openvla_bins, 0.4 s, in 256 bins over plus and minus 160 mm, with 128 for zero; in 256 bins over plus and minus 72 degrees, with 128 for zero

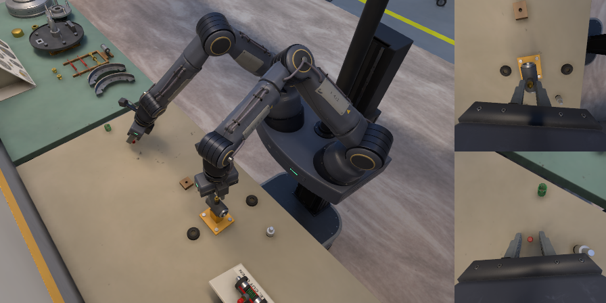R -363 -59 1193, -54 44 72, 19 -77 61, 36. L -31 134 920, -2 62 79, 90 -33 28, 22. Base. Camera 946, 2 -62 -79

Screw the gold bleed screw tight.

128 128 128 128 128 128 83 128 128 128 130 77 64 51 128 128 128
